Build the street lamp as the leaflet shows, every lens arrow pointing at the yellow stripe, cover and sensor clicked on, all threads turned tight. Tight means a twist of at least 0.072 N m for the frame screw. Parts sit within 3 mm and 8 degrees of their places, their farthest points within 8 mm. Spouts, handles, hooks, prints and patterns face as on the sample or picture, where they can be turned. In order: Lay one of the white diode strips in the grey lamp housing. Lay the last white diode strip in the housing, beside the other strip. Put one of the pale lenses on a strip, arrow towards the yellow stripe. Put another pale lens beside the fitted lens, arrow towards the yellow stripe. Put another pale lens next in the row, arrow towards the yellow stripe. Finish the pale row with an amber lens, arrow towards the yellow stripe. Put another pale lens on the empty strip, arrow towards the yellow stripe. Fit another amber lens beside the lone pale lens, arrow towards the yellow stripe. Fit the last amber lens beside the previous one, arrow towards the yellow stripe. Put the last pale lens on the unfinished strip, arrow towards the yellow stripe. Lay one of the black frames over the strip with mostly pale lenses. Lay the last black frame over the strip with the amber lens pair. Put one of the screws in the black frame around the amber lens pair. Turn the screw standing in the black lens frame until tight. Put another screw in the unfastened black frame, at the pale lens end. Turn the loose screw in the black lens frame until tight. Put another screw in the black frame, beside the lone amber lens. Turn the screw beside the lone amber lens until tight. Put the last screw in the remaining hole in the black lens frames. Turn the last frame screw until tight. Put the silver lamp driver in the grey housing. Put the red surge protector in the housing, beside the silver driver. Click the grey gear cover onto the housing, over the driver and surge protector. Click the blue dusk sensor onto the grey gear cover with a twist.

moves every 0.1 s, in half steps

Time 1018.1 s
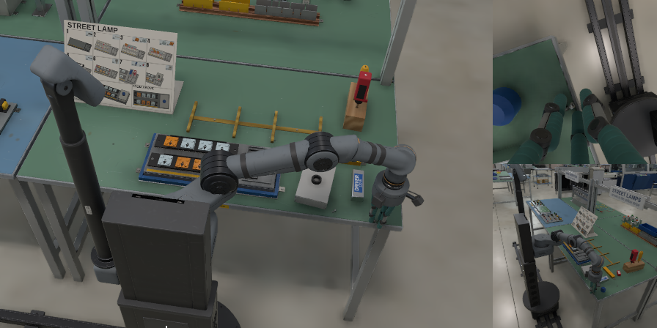C549 R614856499500600500529500404021e556773497

R500508500
R500506500
R500506500
R500506500
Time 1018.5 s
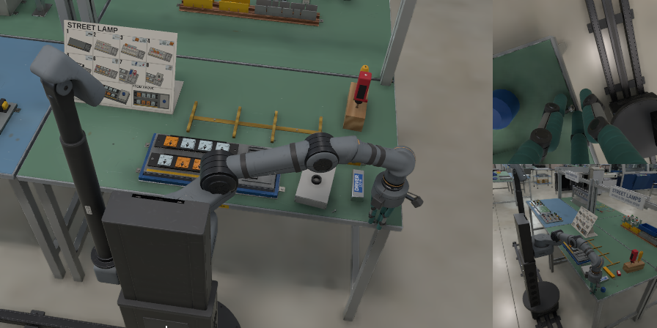C549 R614858499500600500529500404021e556774497

R500500500
hold
hold
hold
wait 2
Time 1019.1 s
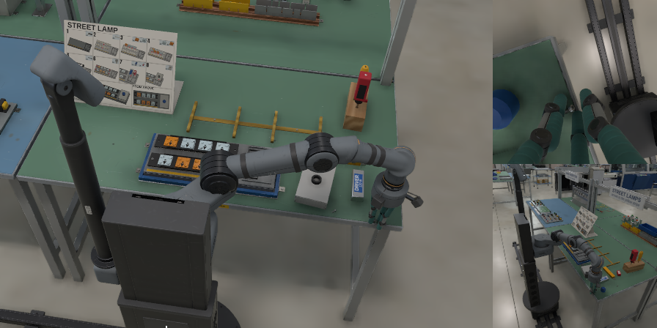C549 R614858499500600500529500404021e556774497

R498500501500500500486
R497498499
hold
hold
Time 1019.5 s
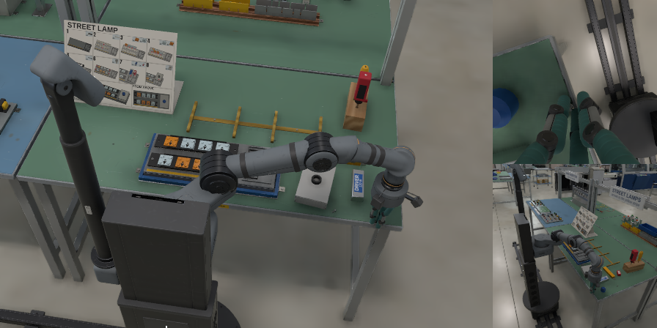C549 R613857499500600500529500404012e555773497

hold
hold
hold
R500496500500500500504
R500476500
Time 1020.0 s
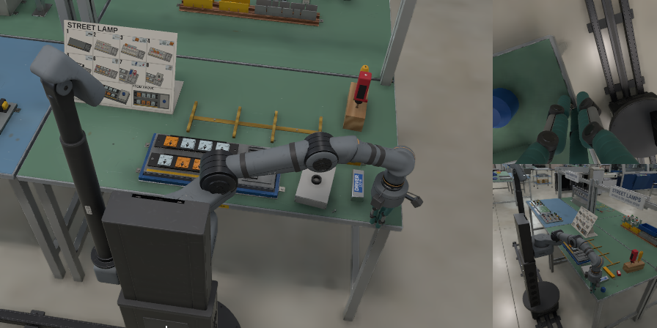C549 R613857499500600500529500404011e555773497

R500454500
R497432503500496500500
R487420506501488504500
R468430518504466511500
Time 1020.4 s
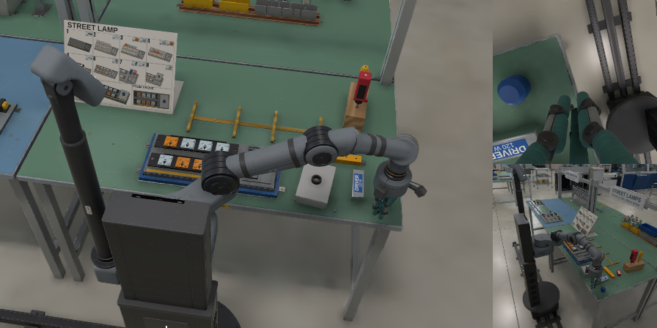C549 R612843500500600500533500406011e554765496

R450452528505446517500
R438476536508436520500
R434492537511432522500
R434500537515432521500
